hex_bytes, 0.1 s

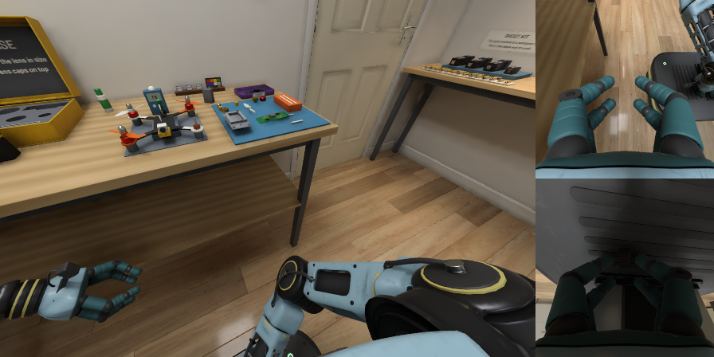R -28 782 -157, 22 91 -36, 84 1 54, 27, tips 19 -22 131, 19 21 131, -19 21 131, -19 -22 131. L -319 466 145, 72 62 32, 41 0 -91, 26, tips 19 21 131, 19 -21 131, -19 -21 131, -19 21 131. Base. Camera 1055, 0 67 75, 100 0 0

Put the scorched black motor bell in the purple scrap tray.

800800800800800800D41800800800800800800800800800800800800800800800800800800C59800800800800800800800800800800800800800800800
